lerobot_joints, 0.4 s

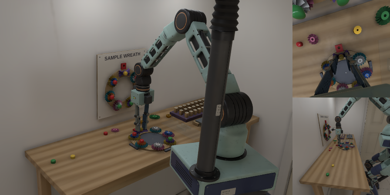R joints -5 44 10 96 -10 42 -1, 541 116 821, -1 0 -100, 36 -93 0, 30. Torso joints 329. Base. Camera -780 593 1490, 88 -33 -35, -33 -94 5
{"j1.pos": -5.4, "j2.pos": 43.5, "j3.pos": 10.0, "j4.pos": 96.1, "j5.pos": -10.3, "j6.pos": 41.6, "j7.pos": -0.6, "grip.pos": 21, "t1.pos": 328.7, "forward.pos": 0.0, "left.pos": 0.0, "turn_left.pos": 0.0}

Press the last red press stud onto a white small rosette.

{"j1.pos": -5.3, "j2.pos": 42.5, "j3.pos": 10.3, "j4.pos": 96.1, "j5.pos": -10.1, "j6.pos": 42.7, "j7.pos": -0.8, "grip.pos": 21, "t1.pos": 328.8, "forward.pos": 0.0, "left.pos": 0.0, "turn_left.pos": 0.0}
